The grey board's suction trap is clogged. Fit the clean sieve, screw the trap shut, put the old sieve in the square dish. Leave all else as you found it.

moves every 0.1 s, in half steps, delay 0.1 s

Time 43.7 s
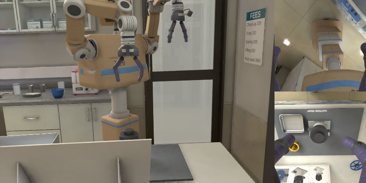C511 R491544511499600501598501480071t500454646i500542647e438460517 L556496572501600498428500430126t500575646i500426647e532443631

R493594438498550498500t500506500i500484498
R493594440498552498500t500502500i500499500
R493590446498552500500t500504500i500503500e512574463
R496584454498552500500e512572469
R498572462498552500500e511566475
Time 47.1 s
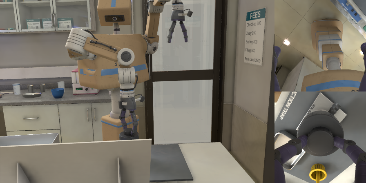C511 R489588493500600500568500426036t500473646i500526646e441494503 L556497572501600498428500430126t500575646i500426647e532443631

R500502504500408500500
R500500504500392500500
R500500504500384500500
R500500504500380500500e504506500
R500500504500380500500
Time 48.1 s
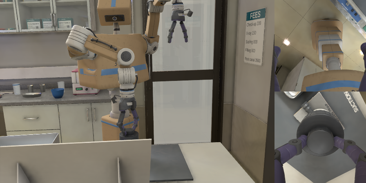C511 R489588493500600500540500592036t500474646i500526646e442492503 L556497572501600498428500430126t500575646i500426647e532443631

R500498504500382500500
R500498504500382500500e504508500
R500498504500384500500
R500498504500384500500e508504502
R500498504500382500500
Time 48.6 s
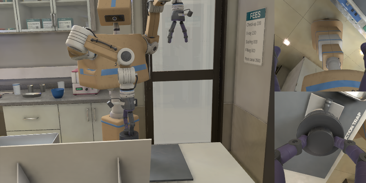C511 R489588493500600500450500587036t500474646i500526646e442492503 L556497572501600498428500430126t500575646i500426647e532443631

R500498504500382500500e502502500
R500498504500382500500
R500498504500384500500e504506500
R500498504500382500500
R500498502500384500500e502504500
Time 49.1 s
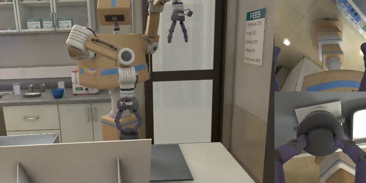C511 R489588493500600500400500490036t500474646i500526646e442492503 L556497572501600498428500430126t500575646i500426647e532443631

R500498504500384500500
R500498504500384500500e502504500
R500498504500382500500
R500498502500386500500
R500498504500392500500
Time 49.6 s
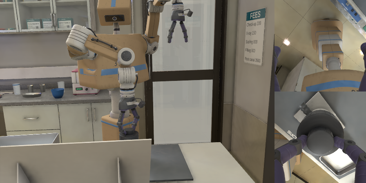C511 R489588493500600500456500410036t500474646i500526646e443491504 L556497572501600498428500430126t500575646i500426647e532443631

R500498504500430500500
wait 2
R500498504500500500500
hold
Rt500519494i500474491
R500496504500496500500t500506498i500491498
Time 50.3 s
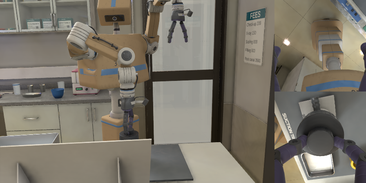C511 R489588493500600500477500403036t500473646i500526646e444489504 L556497572501600498428500430126t500575646i500426647e532443631

R500494504500494500500t500499500i500501500
R500494504500492500500t500497500i500503500
R500492504500498498500t500496500i500504500
R500492504500526500500t500492500i500508500
R500492502500558500500i500506500
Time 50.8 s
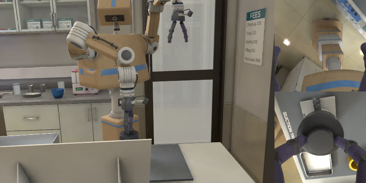C511 R489587493500600500475500403047t500468646i500531646e443489504 L556497572501600498428500430126t500575646i500426647e532443632

R500492502500586500500t500496500
R498492504500602500500
R498494504500614502500
R498496504500616502500
R500498502498616502500
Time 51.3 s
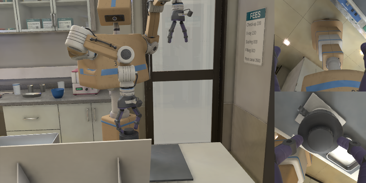C511 R489586493500600501409500459055t500464646i500535646e441493503 L556497572501600498428500430126t500575646i500426647e532443631

R500498502498614500500
R498498504498614500500e500516498
R498496504500612500500e506502502
R500496504500612502500
R500496504500614500500e506498502
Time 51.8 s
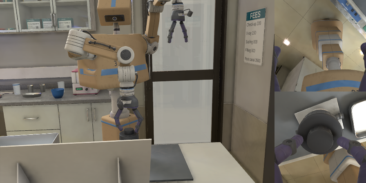C511 R489586492500600500417500556055t500464646i500535646e441495502 L556497572501600498428500430126t500575646i500426647e532443632

R500498504500614500500
R500496504500616500500e502502500
R498498504500616502500e506498502
R500496504500612500500
R500496504500612500500e506500502
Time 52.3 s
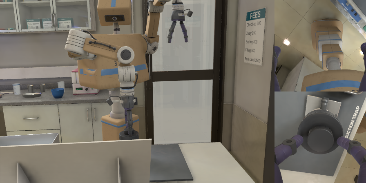C511 R489586493500600500504500600055t500464646i500535646e440496502 L556497572501600498428500430126t500575646i500426647e532443631

R498496502500614500500
R500496502500616502500e508500502
R498498504500616502500e508504502
R500496504500614500500e504496502
R498498504500614500500
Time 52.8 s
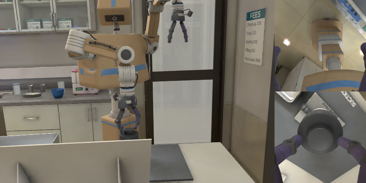C511 R489586493500600500592500540055t500464646i500535646e440495502 L556497572501600498428500430126t500575646i500426647e532443631

R500496504500614500500e502504500
R500496504500612500500e506498502
R500496504498614500500
R498496504500616502500e506498502
R498498504500614500500
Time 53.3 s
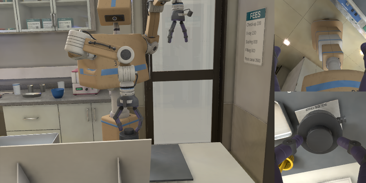C511 R489586493500600500583500444055t500464646i500535646e440496502 L556497572501600498428500430126t500575646i500426647e532443631

R500496502500608500500
R498498502500570500500
hold
hold
R500496504
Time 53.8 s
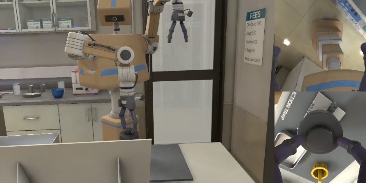C511 R489586493500600500554500416055t500464646i500535646e440497502 L556497572501600498428500430126t500575646i500426647e532443631

hold
hold
R500496506
R500494506
R500494506
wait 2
R498502502t500502500i500498500
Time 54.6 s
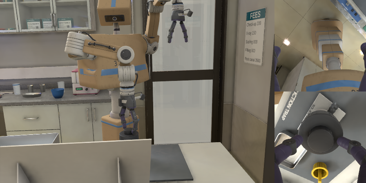C511 R489586493500600500554500416055t500464646i500535646e440497502 L556497572501600498428500430126t500575646i500426647e532443631

R498506502500498500500t500512500i500489500
R498504502
R500500502498494500500t500511500i500489500
R500498502498474500500t500503499i500494499e506492502
R500498502500450500500t500513495i500481494
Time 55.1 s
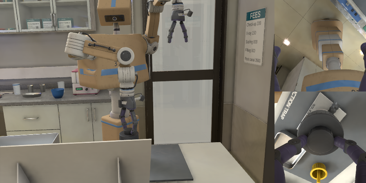C511 R489587493500600500564500423040t500472646i500528647e440497502 L556496572501600498428500430126t500575646i500426647e532443631

R500498502500424500500t500522491i500469487
R500498502500402500500t500523491i500467486
R500496504500390500500t500525491i500466486e512482505
R500496504500388500500
R500496502500388498500
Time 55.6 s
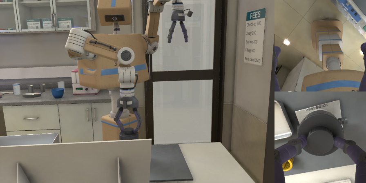C511 R489587493500600500600500492037t500473645i500527646e441493503 L556497572501600498428500430126t500575646i500426647e532443631

R500496502500388498500
R500498504500388500500
R500498504500386500500e510496503
R500496504500386500500e502504500
R500496504500386498500
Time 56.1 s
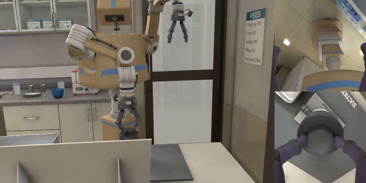C511 R489587493500600500561500580037t500473645i500527646e442491503 L556497572501600498428500430126t500575646i500426647e532443631

R500498504500386500500e504506500
R500498504500386500500
R500498504500386500500e508504502
R500496504500388498500
R500498504500386498500e502504500
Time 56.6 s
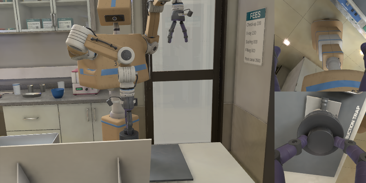C511 R489587492500600500465500594037t500473645i500527646e442491503 L556497572501600498428500430126t500575646i500426647e532443631

R500498504500388500500
R500496504500386500500e504506500
R500496504500388500500
R500498504500388500500e504506500
R500498504500386500500
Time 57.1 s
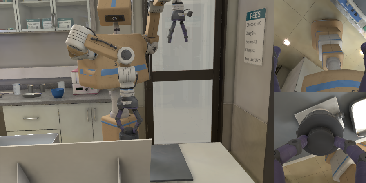C511 R489587492500600500402500521037t500474645i500527646e442491503 L556497572501600498428500430126t500575646i500426647e532443631

R498496504500386500500e504506500
R498496504500386500500
R498498504500388500500e502502500
R498498504500386500500
R498498504500388500500
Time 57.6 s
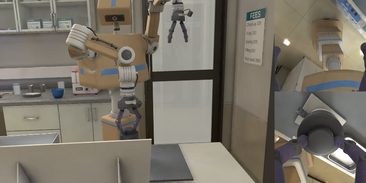C511 R489587493500600500437500422037t500473645i500527646e442491503 L556497572501600498428500430126t500575646i500426647e532443631

R500496504500394500500
R500496502500430500500
R500498502
hold
R498498502500500500500
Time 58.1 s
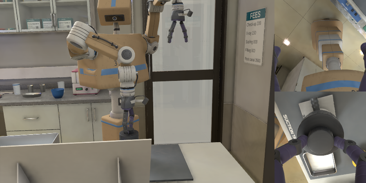C511 R489587493500600500473500404037t500473645i500527646e443488504 L556497572501600498428500430126t500575646i500426647e532443631

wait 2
R500496504500498500500t500518494i500474491
R500494504500494500500t500506499i500491498
R500494502500492500500t500499500i500501500
R500492504500496500500t500497500i500503500
R500492504500524500500t500496500i500505500
